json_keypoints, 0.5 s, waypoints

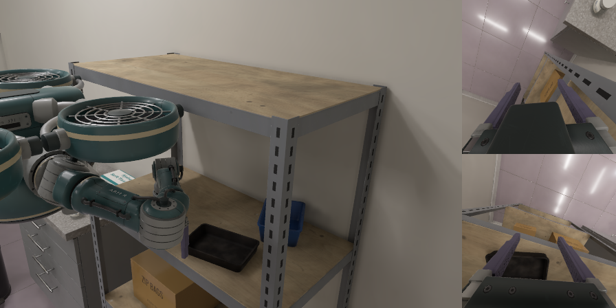R 242 -251 95, 2 1 -100, -24 97 0, 80. L 227 278 43, 0 0 -100, 85 52 0, 80. Camera -254 -924 699, 68 63 -37, 69 -72 2
{"right": {"points": [239.0, -251.6, 215.2, 253.6, -299.1, 95.0, 229.4, -202.1, 95.4]}, "left": {"points": [227.1, 277.6, 163.2, 270.0, 303.5, 43.2, 184.5, 251.6, 43.1]}}

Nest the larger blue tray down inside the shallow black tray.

{"right": {"points": [238.9, -251.7, 205.1, 253.6, -299.2, 84.9, 229.3, -202.2, 85.2]}, "left": {"points": [226.8, 277.4, 153.0, 269.7, 303.3, 33.1, 184.3, 251.4, 32.9]}}
